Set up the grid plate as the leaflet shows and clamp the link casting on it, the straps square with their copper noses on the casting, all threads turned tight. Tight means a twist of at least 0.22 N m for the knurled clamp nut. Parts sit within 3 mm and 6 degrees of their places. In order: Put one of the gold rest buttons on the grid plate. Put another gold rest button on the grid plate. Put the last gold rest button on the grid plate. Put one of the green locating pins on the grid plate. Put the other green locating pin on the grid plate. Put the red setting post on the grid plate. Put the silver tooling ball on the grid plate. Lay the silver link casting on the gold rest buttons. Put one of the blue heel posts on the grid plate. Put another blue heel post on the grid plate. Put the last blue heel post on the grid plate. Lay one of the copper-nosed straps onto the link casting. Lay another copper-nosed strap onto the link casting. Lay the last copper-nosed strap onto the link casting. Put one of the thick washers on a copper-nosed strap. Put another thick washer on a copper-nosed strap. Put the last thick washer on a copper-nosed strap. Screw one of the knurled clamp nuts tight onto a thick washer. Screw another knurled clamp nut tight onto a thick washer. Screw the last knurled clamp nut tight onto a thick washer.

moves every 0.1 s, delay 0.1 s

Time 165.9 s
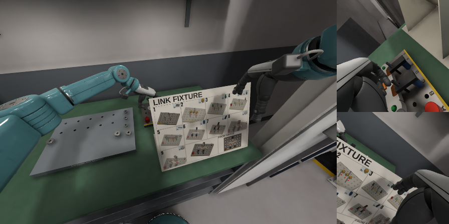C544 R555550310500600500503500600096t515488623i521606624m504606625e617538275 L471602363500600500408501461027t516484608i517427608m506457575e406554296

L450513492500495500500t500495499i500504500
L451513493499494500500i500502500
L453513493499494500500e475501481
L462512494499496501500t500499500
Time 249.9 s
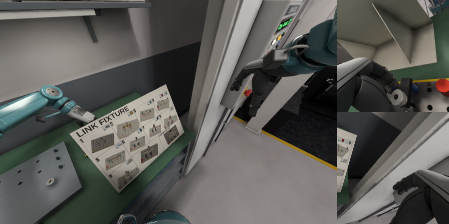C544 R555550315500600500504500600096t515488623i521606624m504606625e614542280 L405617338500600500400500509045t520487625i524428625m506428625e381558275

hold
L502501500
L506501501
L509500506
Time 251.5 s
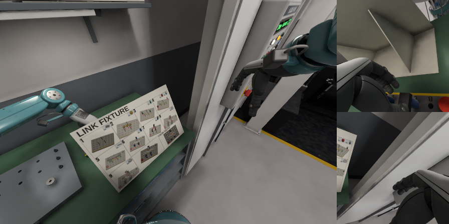C544 R555550315500600500504500600096t515488623i521606624m504606625e614542280 L409617334500600500400500509034t518477625i524428625m506428625e377558271

L491500515t498504500
L493500512t497502500
L493501505
Lt498499500
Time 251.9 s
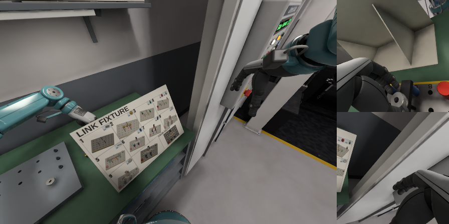C544 R555551315500600500504500600096t515488623i521606624m504606625e614542280 L405618338500600500400500509038t516481625i524428625m506428625e381558275

L498500500t499498500
hold
hold
L500500500500478500500
L500500500500456500500
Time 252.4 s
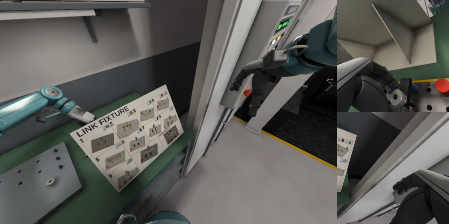C544 R555550315500600500504500600096t515488623i521606624m504606625e614542280 L404618338500600500400500509037t515479625i524428625m506428625e381558275

L499499499500447500500
L500499500500449499500
L501500500501465499500
hold
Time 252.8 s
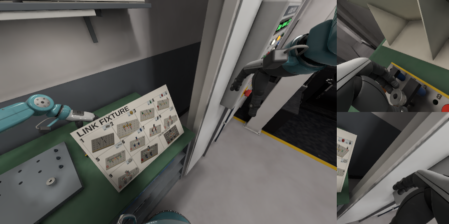C544 R555550315500600500504500600096t515488623i521606624m504606625e614542280 L404618339499600499417499444036t515479625i524428625m506428625e371554260

L500500500
hold
Lt500497500i500501500m500502500
Lt500492500i500507500m500508500
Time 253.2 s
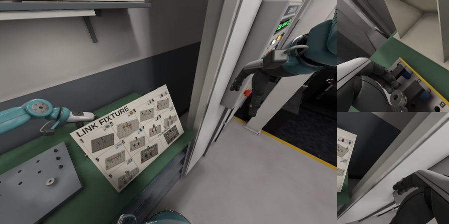C544 R555550315500600500504500600096t515488623i521606624m504606625e614542280 L404618338500600500424500434036t515478625i524428625m506428625e370553257

L500500500500501500500t500489500i500512500m500511500
L499500500500517500500t501492498i500504499m500504498e505502512
L500500500500538500500t502482495i499506498m500506497
L501500501500550500500t503472488i498512495m500511494
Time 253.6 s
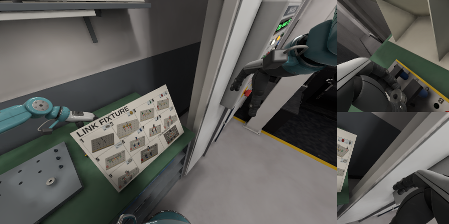C544 R555551315500600500504500600096t515488623i521606624m504606625e614542280 L404618338499600500410500456021t516470624i524434625m506435624e372555262

L502500501500554499500t502470487i498515495m500514494
L502499500499554500500t501469487i498517495m499515494
L503499500499554500500t501470487
L502500500500554501500e542496546
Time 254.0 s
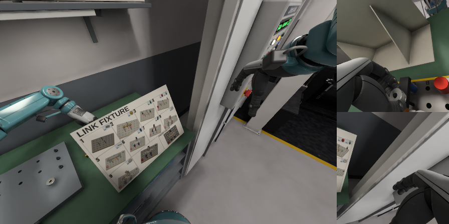C544 R555551315500600500504500600096t515488623i521606624m504606625e614542280 L404618338501600500405501532018t517469624i524435625m505437624e386559281

L502499499500553501500t500469487
L502499499499537501500
L501499499499516501500
Lt496469486m501510495
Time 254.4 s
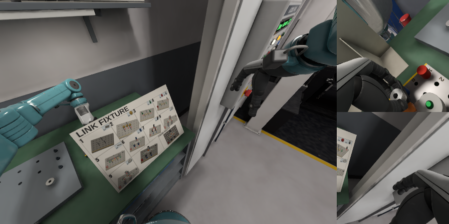C544 R555551315500600500504500600096t515488623i521606624m504606625e614542279 L404618338501600500433501575018t520470624i524435625m504439624e398557292

hold
Lt498474489i498513495m501509496
L500499499500499500500t498488497i499506499m500504499
L500499499500497500500t500501500i500499500m499500500
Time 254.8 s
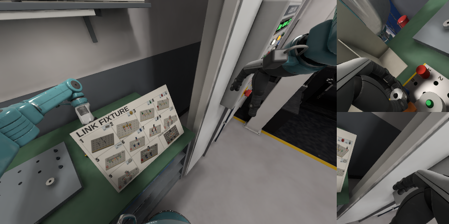C544 R555550315500600500504500600096t515488623i521606624m504606625e614542280 L404618339501600500433500574018t520470624i524435625m505438624e398557292

L500499499500493501500t500501500m499499500
L500500499499488501500t500501500i500498500m500499500
L500501499500473500500t500501500i500498500m500498500
L499501499500456500500t500504500i500496500m500496500
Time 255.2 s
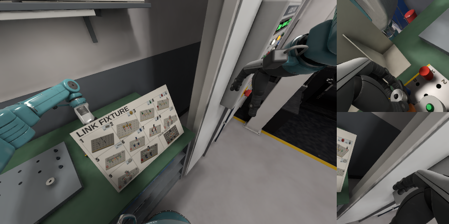C544 R555551315500600500504500600096t515488623i521606624m504606625e614542280 L405618339500600500423500564023t520473625i524433625m504437625e396558290

L499500499500446500500t497507499i500494500m501493500e456499455
L499499500500443500500t496507500i500496500m501493501
L500499500500443499500t496503500m502495501
L500499500501443499500
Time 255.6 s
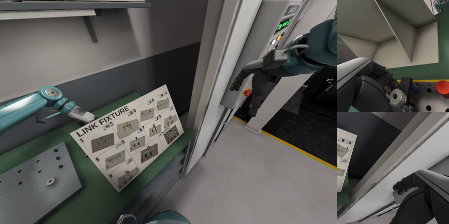C544 R555550315500600500504500600096t515488623i521606624m504606625e614542280 L404618339499600499402499483037t517480624i524428625m505429625e376557269

L500500499501448499500
L500500499501454499500
L500500500501461499500
L501499500501476499500
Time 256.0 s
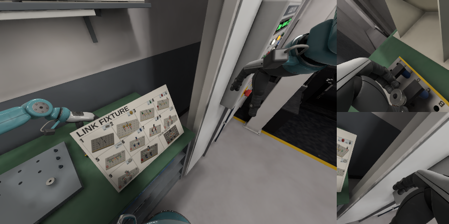C544 R555550315500600500504500600096t515488623i521606624m504606625e614542280 L404618338499600499430499428036t516479624i524428625m506428625e370553257

hold
hold
hold
Lt499493500i500506500m500506500
L500500500500502500500t499488500i500511500m500511500
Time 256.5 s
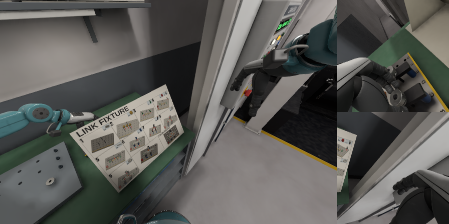C544 R555550315500600500504500600096t515488623i521606624m504606625e614542280 L404618338500600500441500419036t516479624i524428625m506428625e368551254

L500500500500516500500t500495499i500502499m500503499
L500500501500532500500t501484496i499507498m500507497
L500501501500541500500t502473490i498511496m499512494e512509526
L500500501500546500500t502467486i498516495m499516493
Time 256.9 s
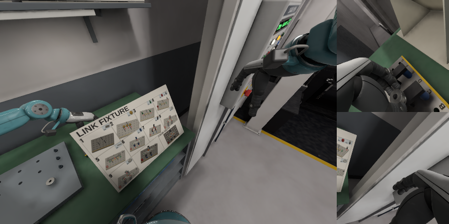C544 R555550315500600500504500600096t515488623i521606624m504606625e614542280 L404618338500600500419500441021t517471624i524434625m506435624e371554260

L501499501500549500500t501469487m499514494
L502500501500550500500i498517494m500514494
L502499500500550500500t496471488m500512495
L502499499500550501500t494470487
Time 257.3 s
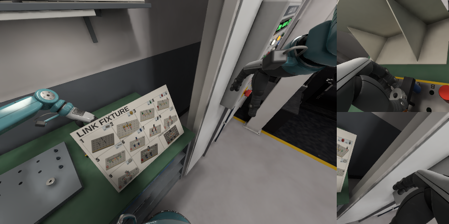C544 R555551315500600500504500600096t515488623i521606624m504606625e614542280 L404618339500600500400500498017t522469623i524435625m505438624e379558272

L502500499500550501500t492470487
L501499499500550501500
L501499499499537501500t489471487i496516495
L501499499499518501500
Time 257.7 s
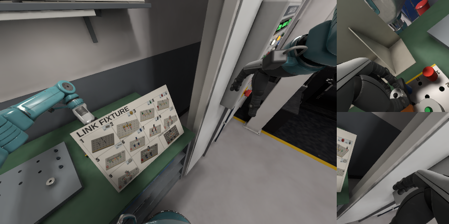C544 R555551315500600500504500600096t515488623i521606624m504606625e614542280 L404618338501600500427501569014t526467623i525437624m504439624e397558291

L501499500500506501500t486472487i497514495m502512495
hold
Lt487473488m501511495
L501499501t495487496i500507498m500506498
